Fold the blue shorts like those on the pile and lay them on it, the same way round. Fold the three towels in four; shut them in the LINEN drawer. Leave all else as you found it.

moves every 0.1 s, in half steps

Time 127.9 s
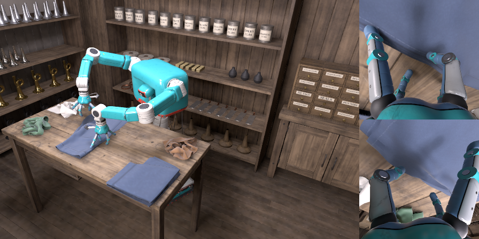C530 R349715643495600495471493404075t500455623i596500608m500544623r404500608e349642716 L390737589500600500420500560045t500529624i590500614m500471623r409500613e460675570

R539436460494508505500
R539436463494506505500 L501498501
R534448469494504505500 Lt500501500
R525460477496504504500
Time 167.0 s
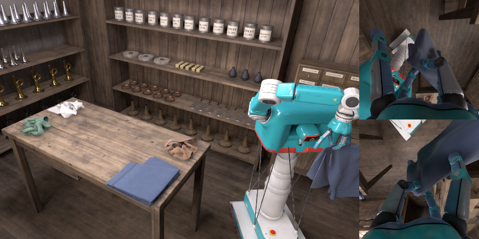C530 R661651470500600500516500401001t500497620i576500622m500512622r425500622e602611508 L712652472500600501516501401002t500510620i584500618m500495618r424500622e771620516

B559460444
B557459446
R497496503 B554457450
B552455453
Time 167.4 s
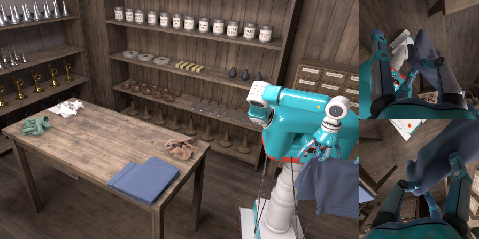C530 R638651451499600500493500400001t500497620i576500622m500511622r425500622e589611502 L688652442500600501494501400002t500510620i584500618m500495618r424500622e756620471

B549453457
B546452460
B542450464
B538448469
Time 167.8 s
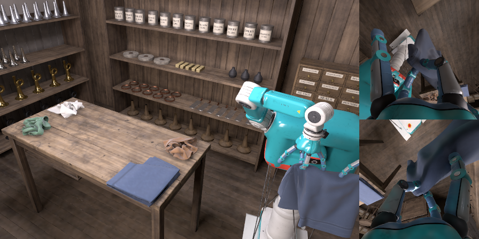C530 R617651439499600500475500403001t500497620i576500622m500511622r425500622e577611498 L664652421500600501475501403002t500510620i584500618m500495618r424500622e735620436

B534447475
B530445480
B526444485
B521443490
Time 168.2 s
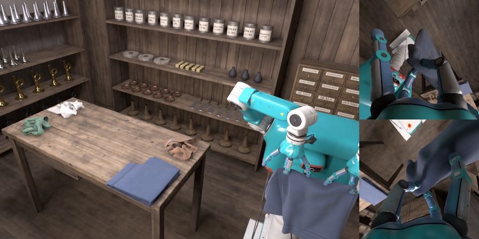C530 R601651433500600500463500407001t500497620i576500622m500511622r425500622e569611496 L646652409500600501464501407002t500510620i584500618m500495618r424500622e717620414

B517442495
B512441502
R503496503 L504496504 B508440508
B504439514
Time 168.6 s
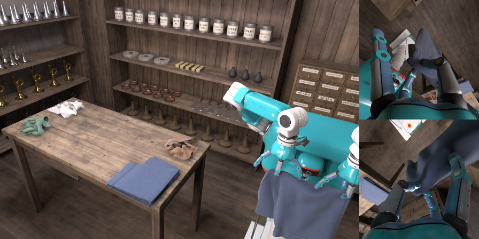C530 R594651431499600500458500409000t500497620i576500622m500511622r425500622e565610496 L637652405500600501459501409002t500510620i584500618m500495618r424500622e708620404

hold
hold
L508494500499500501500
L496498504
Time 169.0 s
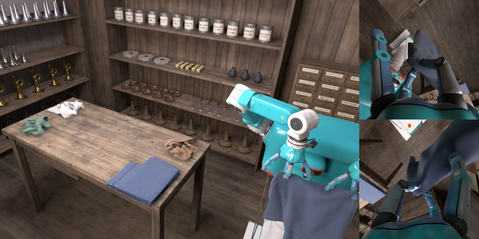C530 R599651428499600500463500407001t500497620i576500622m500511622r425500622e566611490 L644652405500600501463500407002t500510620i584500618m500495618r424500622e714620408

hold
L499498499
hold
L507494502
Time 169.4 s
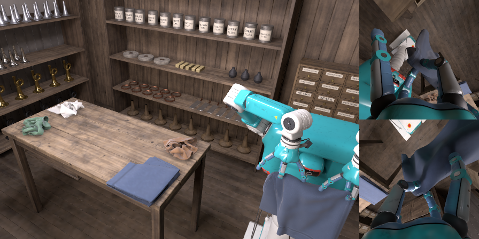C530 R598652427500600500464500407000t500497620i576500622m500511622r425500622e565611492 L643652403500600501464501407002t500510620i584500618m500495618r424500622e711620406

hold
hold
R496500501 L496498501 B501500504
R503500494500498500500 L504498496500498500500
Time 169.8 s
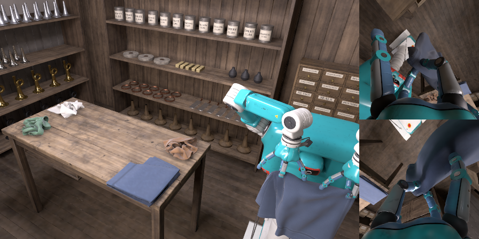C530 R599652427500600500465500406000t500497620i576500622m500511622r425500622e565611491 L644652404500600500465500406002t500510620i584500618m500495618r424500622e712620407

R517498486501496501500 L520496492500496500500
R507494502500498500500 L507496502500498500500
R491494514499502499500 L490492512
R494496508 L493496504500502500500
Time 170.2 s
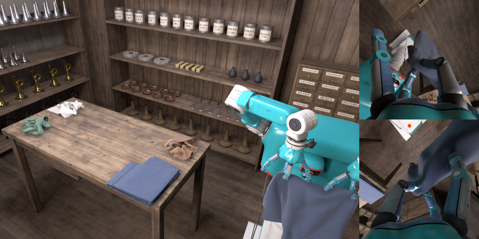C530 R600651426500600500466500406000t500497620i576500622m500511622r425500622e566611488 L645652404500600500466500406002t500510620i584500618m500495618r424500622e715620408

R500498503 L499498499500502500500
hold
hold
hold
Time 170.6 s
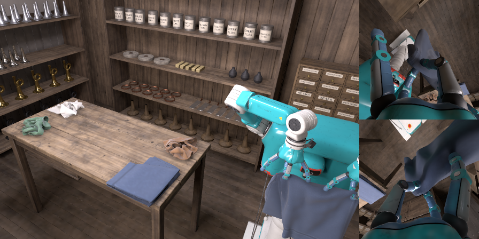C530 R600652427500600500466500406000t500497620i576500622m500511622r425500622e565611489 L645652404500600500466500406002t500510620i584500618m500495618r424500622e714620408

hold
hold
hold
R501496501
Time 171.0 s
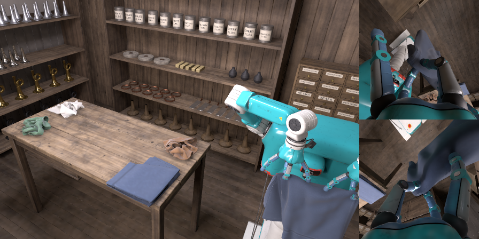C530 R600652427500600500466500406000t500497620i576500622m500511622r425500622e565611489 L645652404500600500466500406002t500510620i584500618m500495618r424500622e714620408

hold
hold
L501496501
hold
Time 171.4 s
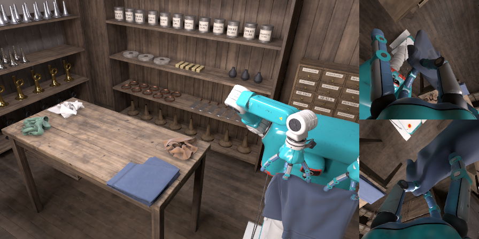C530 R600652426500600500466500406000t500497620i576500622m500511622r425500622e565611489 L645652404500600500466500406002t500510620i584500618m500495618r424500622e714620408

hold
hold
hold
hold
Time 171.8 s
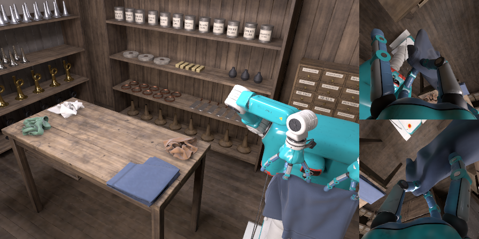C530 R600652426500600500466500406000t500497620i576500622m500511622r425500622e565611489 L645652404500600500466500406002t500510620i584500618m500495618r424500622e714620408

hold
hold
hold
hold
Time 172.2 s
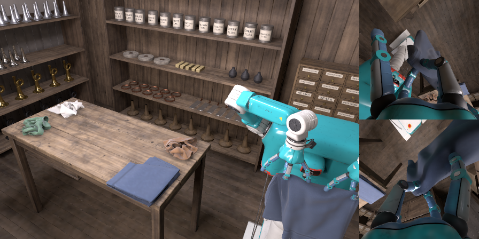C530 R600652426500600500466500406000t500497620i576500622m500511622r425500622e565611489 L645652404500600500466500406002t500510620i584500618m500495618r424500622e714620408

hold
hold
hold
hold
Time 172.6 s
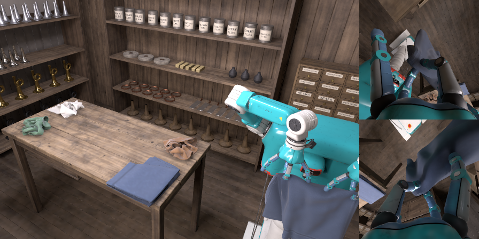C530 R600652426500600500466500406000t500497620i576500622m500511622r425500622e565611489 L645652404500600500466500406002t500510620i584500618m500495618r424500622e714620408

hold
hold
hold
hold
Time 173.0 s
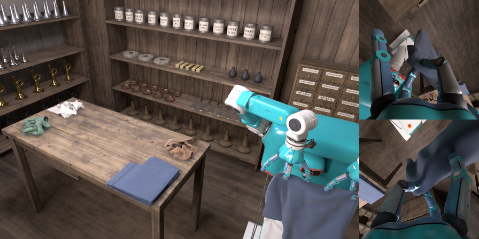C530 R600652426500600500466500406000t500497620i576500622m500511622r425500622e565611489 L645652404500600500466500406002t500510620i584500618m500495618r424500622e714620408

hold
hold
hold
hold
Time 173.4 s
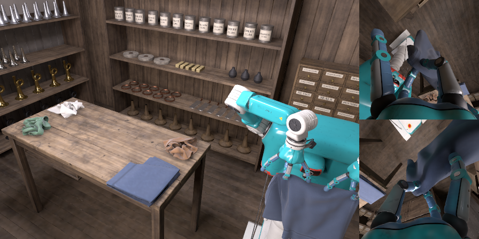C530 R600652426500600500466500406000t500497620i576500622m500511622r425500622e565611489 L645652404500600500466500406002t500510620i584500618m500495618r424500622e714620408

hold
hold
hold
hold
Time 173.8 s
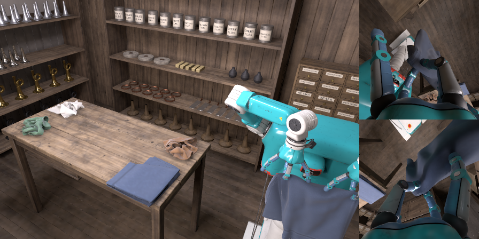C530 R600652426500600500466500406000t500497620i576500622m500511622r425500622e565611489 L645652404500600500466500406002t500510620i584500618m500495618r424500622e714620408

hold
hold
hold
B501500499
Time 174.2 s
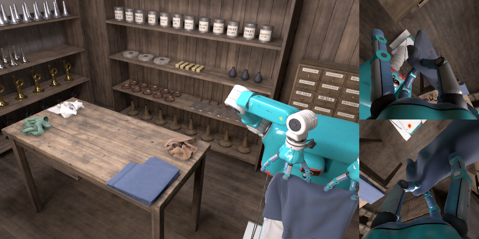C530 R600652426500600500466500406000t500497620i576500622m500511622r425500622e565611489 L645652404500600500466500406002t500510620i584500618m500495618r424500622e714620408

B506500492
B516500480
R497498500500502500500 B528499466
B538498453
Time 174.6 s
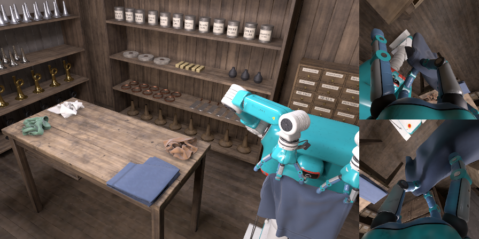C530 R590651424499600500459500409000t500497620i576500622m500511622r425500622e561611488 L634652398500600500459500409002t500510620i584500618m500496618r424500622e706620400

L494500497 B547497444
R499498501 B555495438
B560493436
B562491436
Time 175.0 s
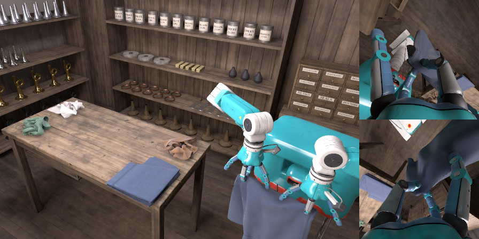C530 R560652423500600500439500421000t500497620i576500622m500511622r425500622e548611492 L597652387500600500439501420002t500510620i584500618m500496618r424500622e670620375

L500496503 B563489442
B563488450
B560486454
B553485461
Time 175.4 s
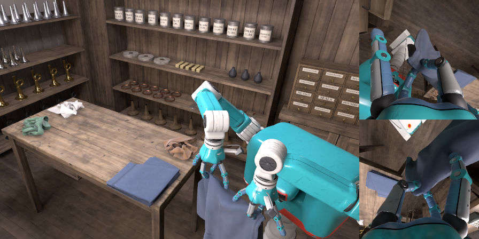C530 R530652425500600500423500436000t500497620i576500622m500511622r425500622e533611496 L558652383501600500424501435002t500511620i584500618m500496618r424500622e626620354

B547484470
B539482482
R506494500 L507494502 B530481494
B519480506
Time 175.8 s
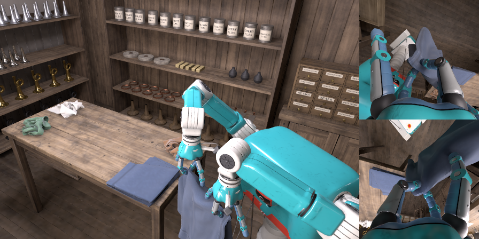C530 R515652428500600500417500445000t500497620i576500622m500511622r425500622e525611499 L538652383501600500417501444002t500511620i584500618m500496618r424500622e599620346

B510479516
B506479511
L504496502 B507480495
R497498503 B510480480
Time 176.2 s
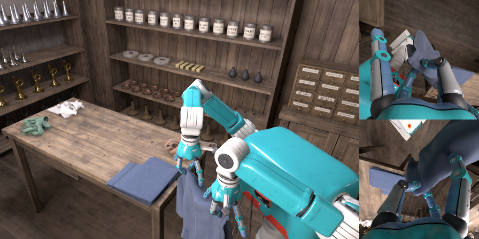C530 R514651429499600500416500446000t500497620i576500622m500511622r425500622e523611498 L536652384500600500416500446002t500511620i584500618m500496618r424500622e596619345

R493500504500500500500 L494500503 B513479473
B516478473
B519477471
B521475465
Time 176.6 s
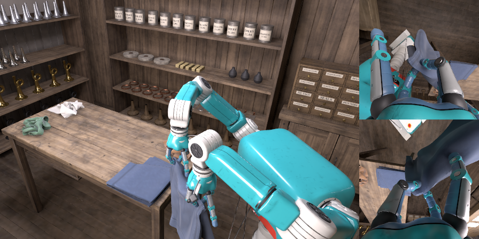C530 R504651441499600500409500459000t500497620i576500622m500511622r425500622e524611508 L520652393500600500409500459002t500511621i584500618m500496618r424500622e574620347

R500498503 L497498503 B522474457
B524472452
R501496501 B525470449
B527468444
